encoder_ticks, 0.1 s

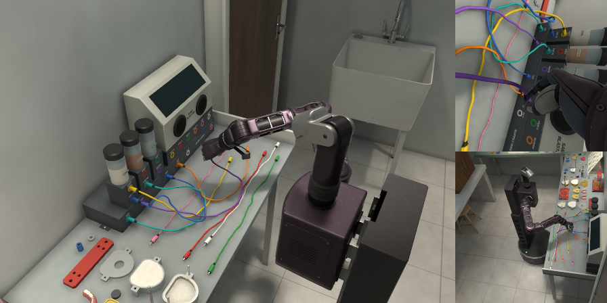R joints 92 68 -99 117 53 -51 -9, 529 -260 137, 46 -46 -76, 56 82 -16, 2, tips 12 29 104, 13 50 105, 6 38 52, -9 36 47, -18 35 43. Torso joints 664. Base. Camera -82 630 1012, 41 -67 -62, -85 -52 0
3098,2821,924,3380,2645,1463,1948,2,12,29,104,13,50,105,6,38,52,-9,36,47,-18,35,43,664,0,0,2048

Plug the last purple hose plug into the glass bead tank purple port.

3098,2757,926,3353,2697,1489,1863,1,15,47,97,16,34,99,6,38,52,-9,36,47,-18,34,43,664,0,0,2048
